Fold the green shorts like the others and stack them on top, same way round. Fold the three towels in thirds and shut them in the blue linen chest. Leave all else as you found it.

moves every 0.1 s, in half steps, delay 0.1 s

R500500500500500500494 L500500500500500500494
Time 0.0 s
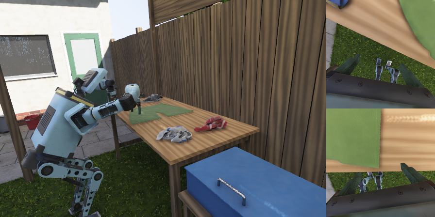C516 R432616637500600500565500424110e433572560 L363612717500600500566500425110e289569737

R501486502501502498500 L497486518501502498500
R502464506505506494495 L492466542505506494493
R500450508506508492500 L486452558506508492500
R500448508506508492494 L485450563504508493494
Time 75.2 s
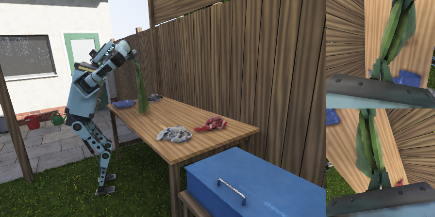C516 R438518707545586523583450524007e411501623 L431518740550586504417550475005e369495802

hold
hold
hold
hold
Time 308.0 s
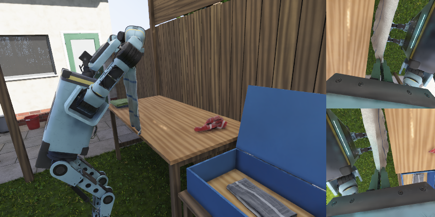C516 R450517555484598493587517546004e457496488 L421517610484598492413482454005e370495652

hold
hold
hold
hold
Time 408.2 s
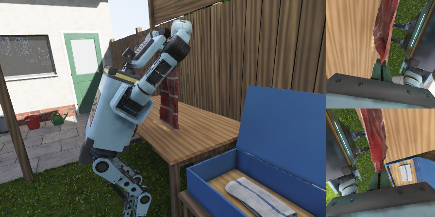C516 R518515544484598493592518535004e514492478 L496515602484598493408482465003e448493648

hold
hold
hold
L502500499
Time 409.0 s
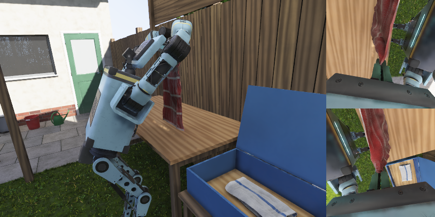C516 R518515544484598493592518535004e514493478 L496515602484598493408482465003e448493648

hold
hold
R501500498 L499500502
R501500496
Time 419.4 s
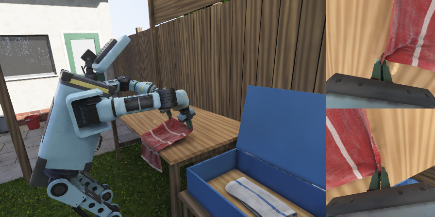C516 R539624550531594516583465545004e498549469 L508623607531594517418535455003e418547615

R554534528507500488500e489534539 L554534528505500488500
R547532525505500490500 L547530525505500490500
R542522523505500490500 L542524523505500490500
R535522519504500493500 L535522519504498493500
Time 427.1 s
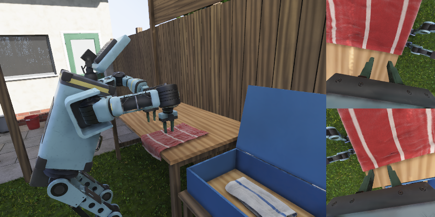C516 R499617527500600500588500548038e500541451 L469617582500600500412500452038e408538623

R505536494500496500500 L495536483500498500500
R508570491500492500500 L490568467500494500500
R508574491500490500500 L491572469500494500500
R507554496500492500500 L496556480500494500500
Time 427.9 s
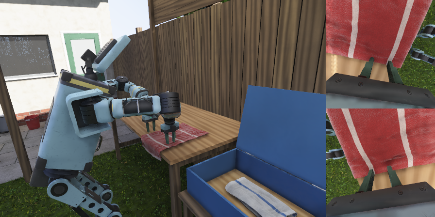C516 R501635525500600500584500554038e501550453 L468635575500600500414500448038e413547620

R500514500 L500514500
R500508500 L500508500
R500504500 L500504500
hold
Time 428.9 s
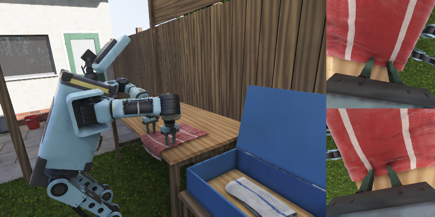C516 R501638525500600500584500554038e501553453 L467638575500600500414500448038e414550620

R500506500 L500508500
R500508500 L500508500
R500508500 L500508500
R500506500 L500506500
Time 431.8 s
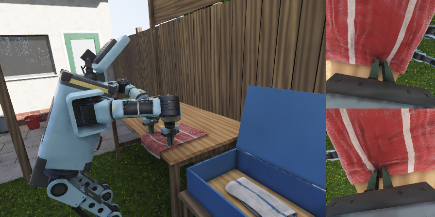C516 R501641525500600501584500554011e501554454 L468641575500600500415500448011e414552620

hold
R499506498
hold
R499508498498500501497 L498506501501500502497
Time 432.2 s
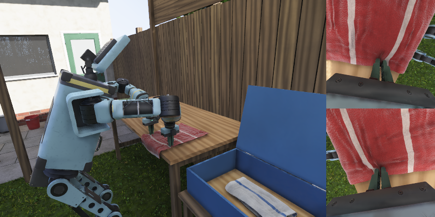C516 R501641525500600501584500554006e501554453 L468641575501600500415500448006e414552620

hold
hold
hold
hold
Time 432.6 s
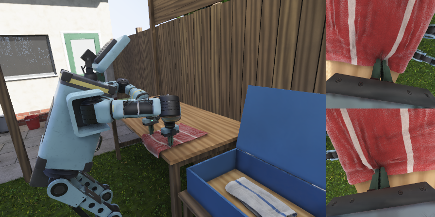C516 R501641525500600500584500554002e501554454 L468641575500600500415500448004e414552620

R499508498500500500504 L499508502500500500504
hold
hold
hold
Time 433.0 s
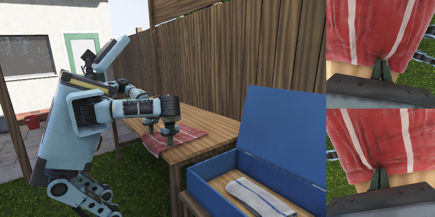C516 R501641525500600501584500554003e501554453 L468641575501600500415501448004e414552620

hold
R499498498 L498498501
R499488498498498501500 L499488502501498502500
R499478498 L501478502501496502500
R498470501 L500470500
R500466500498500501500 L500466500500498500500
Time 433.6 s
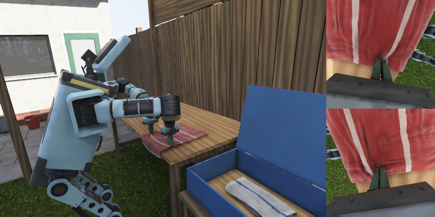C516 R501639525500600500584500554002e501553453 L467639576500600500415500447004e414550620

R500464500 L501462502
R500458500 L501458502
R500454500e498470494 L501454502e494470502
R501446502 L503446503e494462500
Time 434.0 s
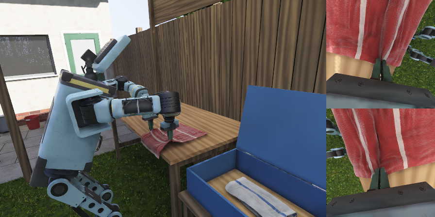C516 R500631525499600499584501554002e501549452 L468631576500600500416500446004e412546622

R501440502500502500500 L503440503501500502500
R501436502 L503436503
R502432501 L504434505
R502432501 L503434503500502500500
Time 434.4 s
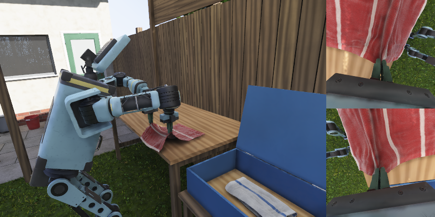C516 R501617525500600500584501554002e500542450 L468616576499600500416500446004e410538622

R501434502500502500500 L501434504
R499436502e495466497 L499436502500502500500e489464499
R496438501e493464496 L497438503e493476498
R494438500499502498500e493468498 L497436503501502498500e485470500
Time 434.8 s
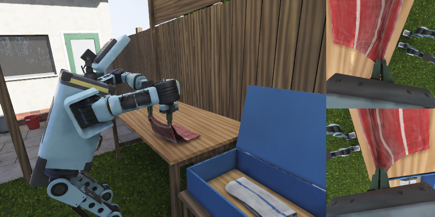C516 R501602526500600500585501553002e499535449 L469602577499600500415500447004e408531622

R494438500501502498500e493470496 L495438504e483464499
R492438500e490470495 L492438502e483464499
R489436499 L490436503502502499500
R485438500501502498500 L490438503
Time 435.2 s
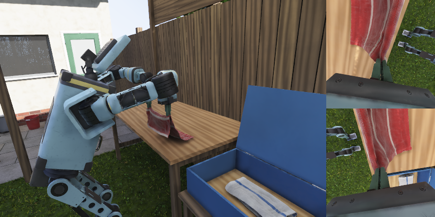C516 R500588526501600500585499552002e497528448 L468588578501600501415501448004e404524622

R485438500 L490440501501502498500
R485438500 L488438502
R487438500499502498500e488468502 L488438502e482472497
R485438500501502498500e485466500 L488438502502500499500e482468495
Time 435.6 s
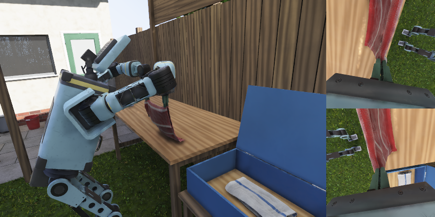C516 R497575526502600501586498552002e495522447 L466575578502600502414503449004e401519622

R485438498e485468498 L485438500501502498500e482470495
R482440497501502498500 L484440501501502498500e480472496
R479438498 L482440501502502499500
R476438497 L480438498502502499500
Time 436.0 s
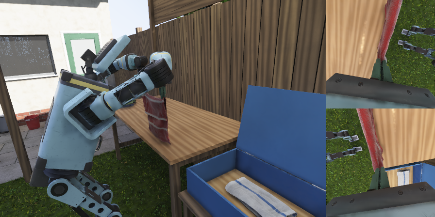C516 R493560525504600502586496550002e492515447 L462560578504600502414504450004e397512621

R476440497501502498500 L479438498501502498500
R475440495 L477440499501502498500
R475442495e481470499 L479444498
R484466496 L487466498
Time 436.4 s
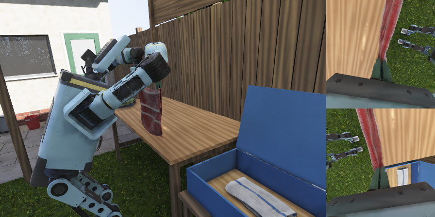C516 R488546525505600502587494549002e488509448 L457546578505600503413506451004e393507620

R496490499 L496488499
hold
hold
hold
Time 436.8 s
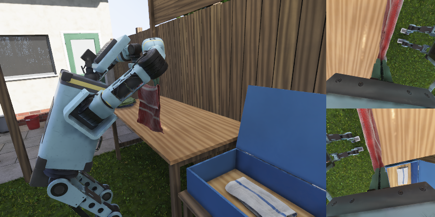C516 R486542524505600502587494549002e487506448 L456541578505600503413506451004e392505619

hold
hold
hold
hold
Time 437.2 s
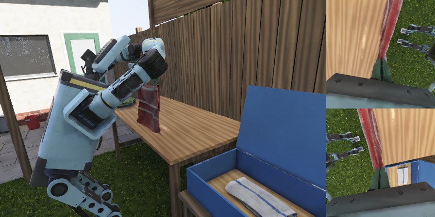C516 R486542524505600502587494549002e487506448 L456541578505600503413506451004e392505619

hold
L498500501
hold
L500500500
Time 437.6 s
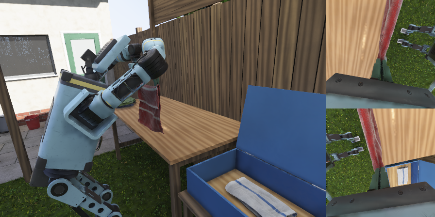C516 R486542524505600502587494549002e487506448 L456542578505600503413506451004e392506619

hold
hold
hold
hold
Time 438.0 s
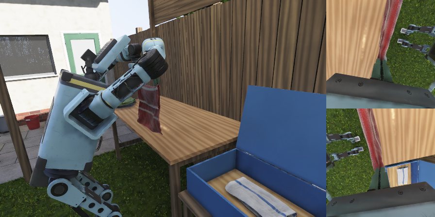C516 R486542524505600502587494549002e487506448 L456542578505600503413506451004e392506619

hold
hold
hold
B500499500
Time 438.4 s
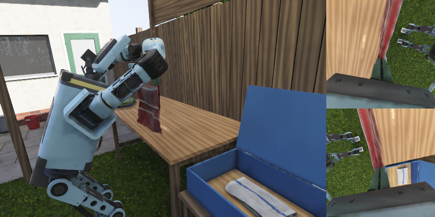C516 R486542524505600502587494549002e487506448 L456542578505600503413506451004e392506619

B500496500
B500492500
B500488500
R501500498502502499500 B500485500
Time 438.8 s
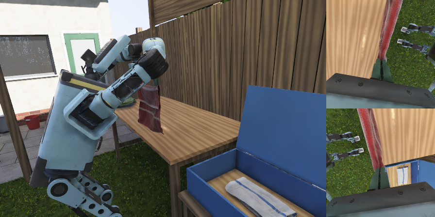C516 R486542523505600502587494549002e487506446 L456542577505600503413506451004e392506618

B501481499
B501478499
B501475499
B501473500
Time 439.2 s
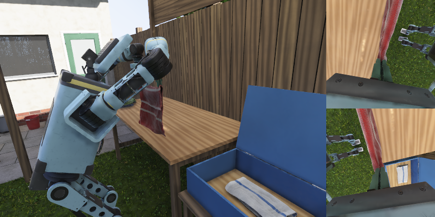C516 R491542516506600503587494548002e491506439 L461542569505600503413506451004e397506611

B501471500
B501468499
B501466499
B501465499
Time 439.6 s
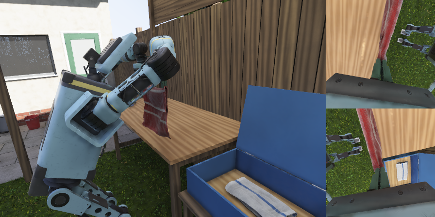C516 R497542505505600503587494548002e498506427 L467542558505600503413506451004e404506600

B501463499
B501462499
B501462499
B501463499
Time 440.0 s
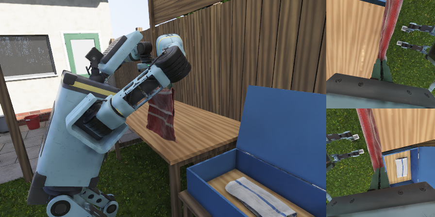C516 R505542492505600503587494548002e506506413 L475542546505600503413506451004e412506586

B501463499
B501463500
B501464500
B501465499
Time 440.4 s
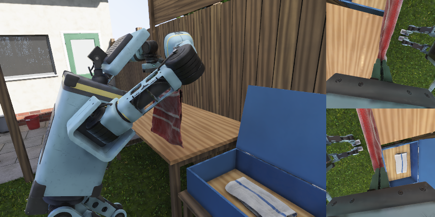C516 R513542477505600503588494548002e514506399 L483542531505600503413506452004e421506571

B501467499
B501469499
B501472499
B501474499
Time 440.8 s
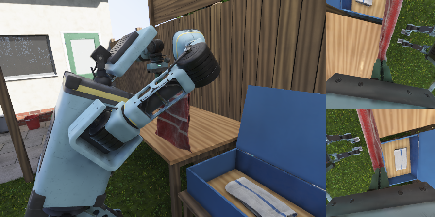C516 R522542462505600503588494548002e522506385 L492542516505600503413506452004e428506558

B500477500
B500480500
B501483500
B501487499
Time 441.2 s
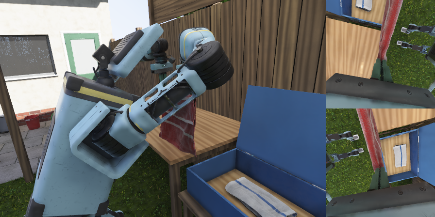C516 R527542453505600503588494548002e527506376 L497542507505600503412506452004e434506549

B500490499
B500494500
hold
B501498500
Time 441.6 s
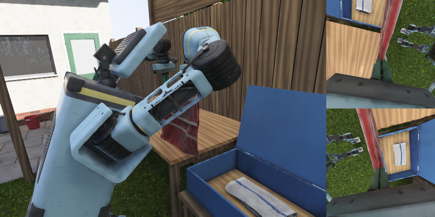C516 R529542449505600503588494547002e529506372 L500542503505600503412506452004e436506545

R501500502 B503494500
B505489500
R505500494500500500500 B508485500
R503500497 B510481500
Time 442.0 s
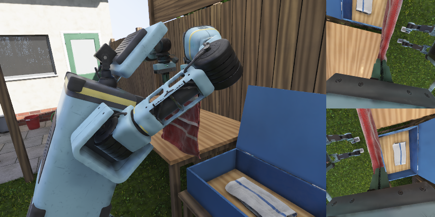C516 R531542448506600503588494548002e531506370 L502542502505600503412506452004e438506544

B512477501
B513473501
B515470501
B516468500
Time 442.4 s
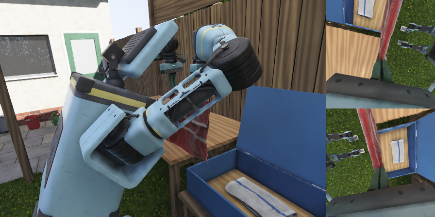C516 R540542442506600502588494548002e540506364 L511542495505600503413506452004e447506537

B517467500
B518465501
B519464501
B519463501
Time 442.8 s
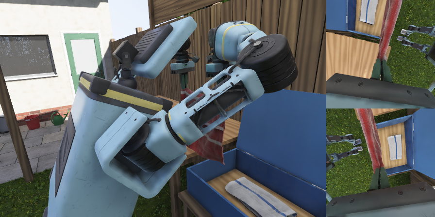C516 R552542433506600503588494548002e554506355 L523542487505600503413506452004e461506528

B518463500
B518464500
B518466501
B517467501
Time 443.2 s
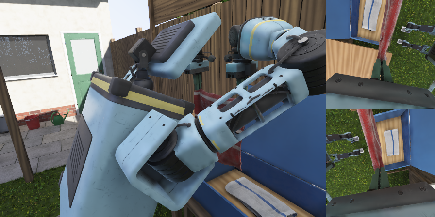C516 R569542421506600503588494548002e569506345 L540542475505600503413506452004e476506517

B516469501
B514472500
B512475500
B511479500
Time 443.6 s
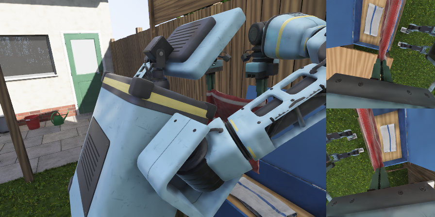C516 R582542413505600503587494548002e582506336 L552542467505600503413506451004e488506509

B509483501
B507487500
B504491500
B502495500
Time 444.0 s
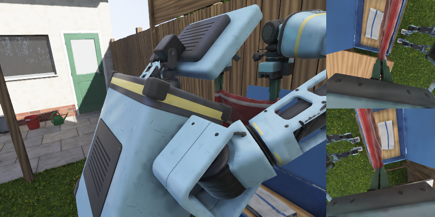C516 R590542408505600503587494548002e590506331 L560542462505600503413506451004e496506504

hold
hold
hold
hold
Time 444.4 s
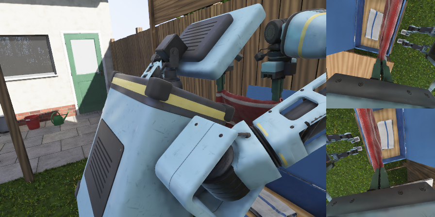C516 R590542407506600503587494548002e591506330 L560542461505600503413506451004e497506503

hold
hold
hold
hold
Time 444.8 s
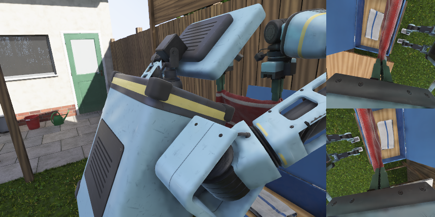C516 R590542407506600503587494548002e591506331 L561542461505600503413506451004e497506503

hold
hold
hold
R503524497 L506524500
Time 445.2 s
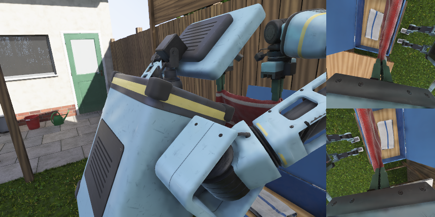C516 R590542407506600503587494548002e591506331 L561542461505600503413506451004e497506503

R509548495501502498500 L513548500501502498500
R513558494501504498500 L516558499501504498500
R511556495501504498500 L515554500501504496500
R509554495501502498500e509518487 L513554500e505516509
